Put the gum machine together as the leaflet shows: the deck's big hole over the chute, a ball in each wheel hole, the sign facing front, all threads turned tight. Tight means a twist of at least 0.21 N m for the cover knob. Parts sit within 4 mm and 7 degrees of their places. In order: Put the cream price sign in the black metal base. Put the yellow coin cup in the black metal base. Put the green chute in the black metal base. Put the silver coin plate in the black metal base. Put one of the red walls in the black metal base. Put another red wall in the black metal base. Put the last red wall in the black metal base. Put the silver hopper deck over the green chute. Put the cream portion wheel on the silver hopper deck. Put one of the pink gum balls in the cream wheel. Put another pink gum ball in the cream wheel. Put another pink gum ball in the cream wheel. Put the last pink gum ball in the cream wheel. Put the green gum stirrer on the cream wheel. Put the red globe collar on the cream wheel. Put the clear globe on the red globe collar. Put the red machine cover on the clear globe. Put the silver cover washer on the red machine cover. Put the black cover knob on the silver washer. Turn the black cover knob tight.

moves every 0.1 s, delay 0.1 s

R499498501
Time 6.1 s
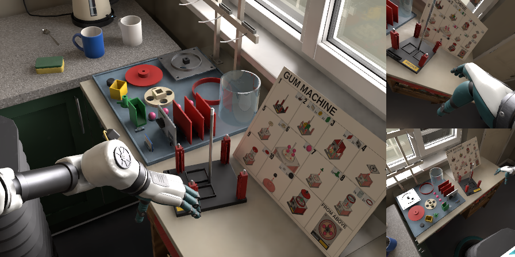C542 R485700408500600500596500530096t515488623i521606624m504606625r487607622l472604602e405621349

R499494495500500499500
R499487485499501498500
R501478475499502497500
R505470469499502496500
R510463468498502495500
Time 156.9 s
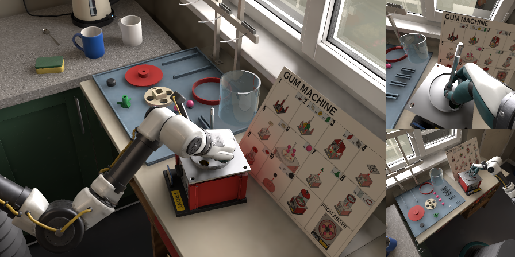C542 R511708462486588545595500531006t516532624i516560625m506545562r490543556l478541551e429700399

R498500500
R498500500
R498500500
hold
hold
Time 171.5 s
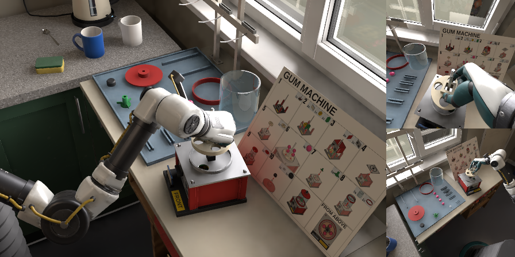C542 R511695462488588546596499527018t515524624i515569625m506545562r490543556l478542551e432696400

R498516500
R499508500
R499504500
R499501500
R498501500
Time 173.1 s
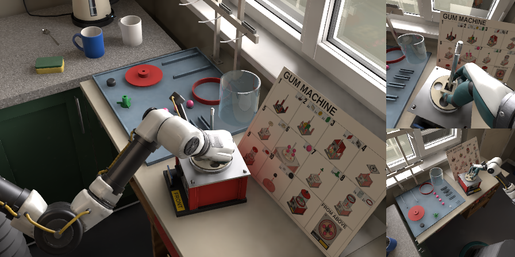C542 R511708462488588546596499527018t515524624i515569625m506545562r490543556l478542551e428701398

hold
Rt501514497i502486497
Rt500505499i500495499
Rt500499500i500501500
Rt500497500i500503500
Rt500495500i500505500
Rt500491500i500509500m500499505r500498504l501498503
Rt500493500i500507500m500498507r500499504l501497504
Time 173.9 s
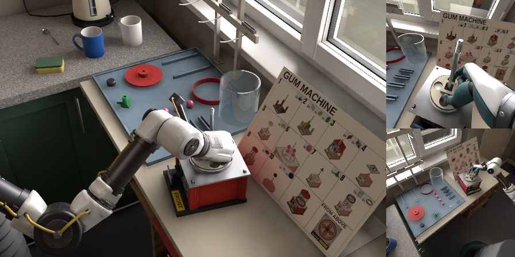C542 R511709462488588546596499527025t515520624i515574625m506545562r490543556l478542551e428701398

Rm500499508r500498507l500499504
Rt500499500m500500506l500499502
Rm500500505r500500504l500500502
Rr500500502
Rr500500502l501500502
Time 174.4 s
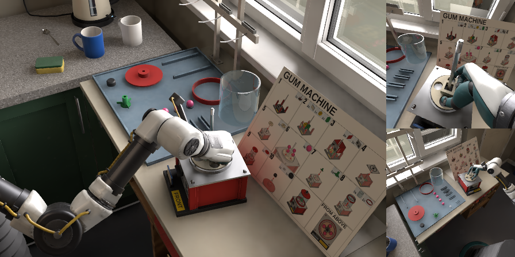C542 R511708462488588546596499527032t515514624i515579625m506543573r490541564l478540556e428701398

R499496499r500500502
R499489496r500500502l500500502
R500479493l500500502
R501468489
R502459488
R501449494498496500500
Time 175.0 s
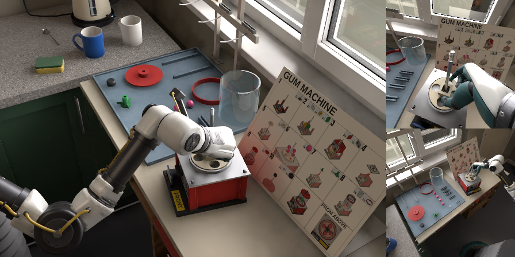C542 R511702459488588546596499527032t515514624i515579625m506543574r490540566l478540559e430697396

R499445505497492499500
R493451525495487498500
R487462542494484498500
R481476554494481497500
R477488558494480496500m500500501
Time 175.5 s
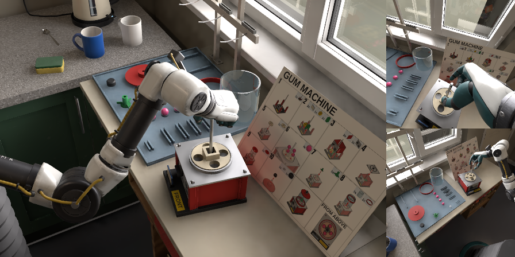C542 R510679466483591538591499542032t515514624i515579625m506543574r490540566l478540559e439687414

R473499559493479495500
R472504557493479495500
R471510555494478494500
R469514553495478494500
R468518551495478494500
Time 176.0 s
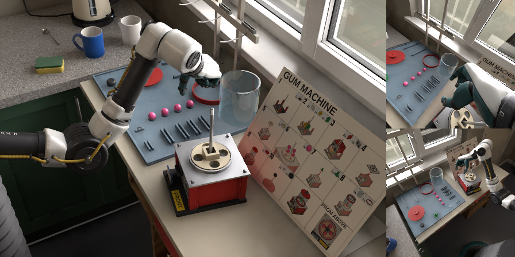C542 R496680496480596519566499575032t515514624i515579625m506543574r490540566l478540559e434685447

R467521549495478493500
R465525546496478493500
R464529543497478493500
R465534538497479493500
R466538535498479492500
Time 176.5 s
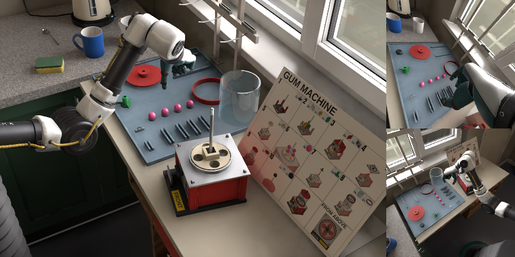C542 R482691517486599506537500593032t515514624i515579625m506543574r490540566l478540559e424688460

R469543529498480492500
R473547523499481493500
R480548515500484494500
R487544509500487495500
R493537504500491497500
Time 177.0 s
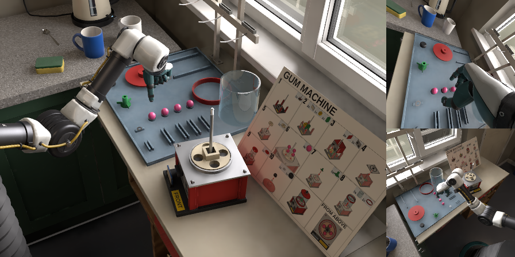C542 R468714531497600500504500600032t515514624i515579625m506543574r490540566l478540559e412698467

R496526501500495498500
R498515500
R498506500
hold
hold
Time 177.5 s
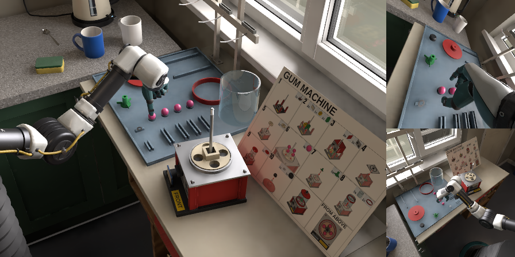C542 R467727532501600500495500600032t515514624i515579625m506543574r490540566l478540559e409703466

hold
R499498500
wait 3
R498503500t500505500i500495500
R498508499500500501500
R498512499t500505500i500495500
R499512500t500504500i500496500
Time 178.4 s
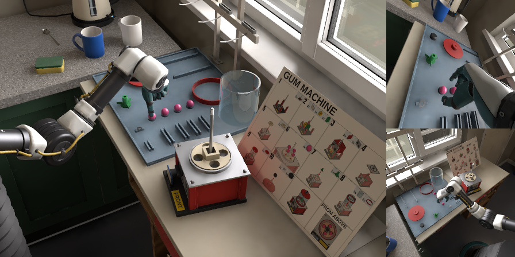C542 R466729532500600500495500600027t515517624i515576625m506543574r490540566l478540559e409703465

R498512500i501496500m500500499r500500499
R498510500i500498500m499500500r501500500
R498505500t500503500i500496500m500500499r500500499
Rt500499500i499500500m500500501r500499500
Rt499500500i500501500
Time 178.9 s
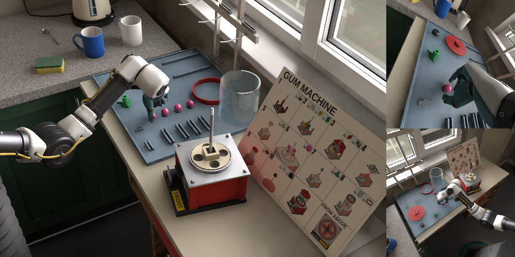C542 R466735532499600500495500600021t515521624i515572625m506543574r490540566l478540559e408705464

Rm500500501
hold
Rt500505500i500495500r500501500
hold
hold
Rt500504500i500495500
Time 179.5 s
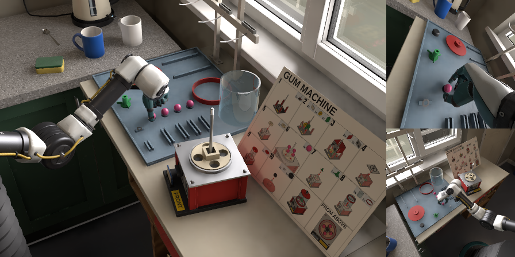C542 R466735532500600500495500600016t515525624i515568625m506543575r490540566l478540559e408705464

Rt500504500i500495500l501499500
Ri500495500
R499499500t500504500i500495500
Rt500501499i500497499
Rt501506499i501494498m500500498r500500499l500500499
Rt501510497i502490496m500500497r500500497l500500497
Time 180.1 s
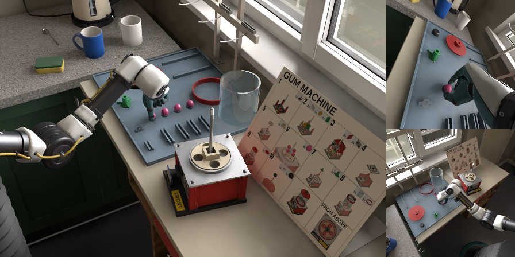C542 R466735532500600500495500600010t515528624i515563626m506543575r490540566l479539559e408705464

Rt501511497i502489497l501500497
Rt500511497m500500497r500500497
Rm500500497r500500497l501501497
Ri501489497m500500497
Rt501510498m500500497r500500497
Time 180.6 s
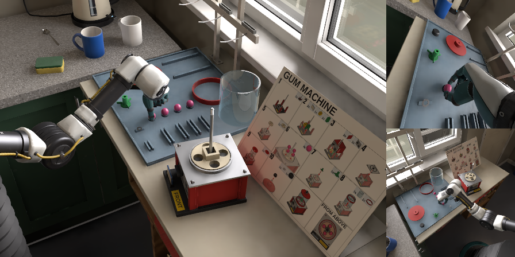C542 R466735532500600500495500600008t515530624i516563625m506543570r490540562l479539556e408705464

Rm500500497r500500497l500500498
hold
R501495499t501511497m500500497r500501497l500501498
R505489498
R513482495501500500500m500500497l500501499
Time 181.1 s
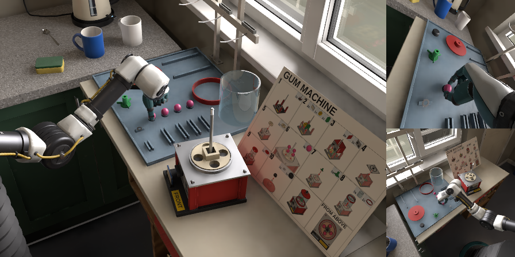C542 R467734532499600500495500600008t515530624i516562625m507544566r490540558l479540552e408705464

R523478491
R533474486501501500500m500501498r499501499l500501499
R539469481501501500500
R541464477502502500500
R540462474m500501500r500502499
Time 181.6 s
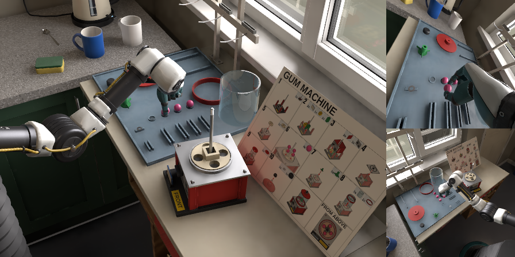C542 R480724526499600501495499600009t515530624i516562625m507544563r490542556l478542551e419695462

R538462470501502500500
R536462466
R534464462501502499500
R532467458500502499500
R530473453
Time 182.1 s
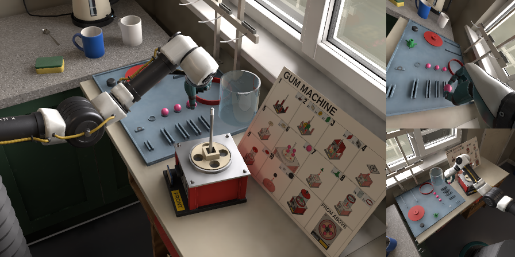C542 R500706511499600503498497600009t515530624i516563625m507545563r490543556l478542551e433676455

R527479449499502500500
R523488446
R519495443499502499500
R514503445
R509509450498501500500
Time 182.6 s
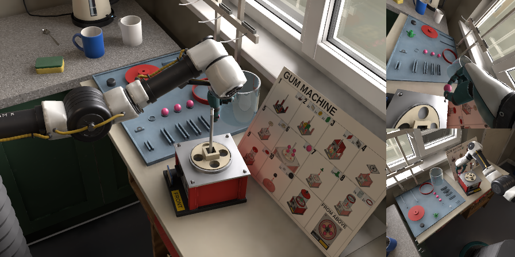C542 R515698485500600503501497600009t515530624i516563625m507545563r490543556l478542551e441662443

R505511459
R502510468499501500500
R499507480499501500500
R497503489
R497499496
